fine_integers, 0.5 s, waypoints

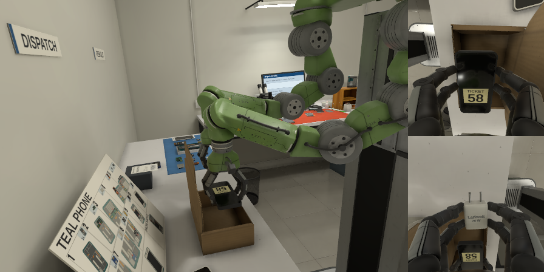R 463 -185 934, 0 0 -100, -100 0 0, 36, tips 18 -26 146, 18 26 146, -18 26 146, -18 -26 146. L 481 12 918, 0 0 -100, 100 0 0, 68, tips 18 41 147, 18 -42 147, -18 -42 147, -18 42 146. Base. Camera 645 666 1320, -16 -94 -29, -98 19 -8
46342,-18535,93418,-22253,22170,39,3633,1843,-2641,14588,1842,2592,14560,-1842,2599,14569,-1842,-2630,14573,48054,1182,91810,-22168,-22231,59,6759,1842,4139,14654,1842,-4220,14656,-1842,-4174,14653,-1842,4175,14644,0,0,0

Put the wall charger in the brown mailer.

46356,-18544,93434,-22256,22173,34,2191,1842,-1037,14061,1842,302,13732,-1842,289,13773,-1842,-296,13770,50088,1520,86922,-22198,-22261,-47,5297,1842,2784,14473,1842,-2171,14367,-1842,-2225,14366,-1842,2090,14270,-1,6,1
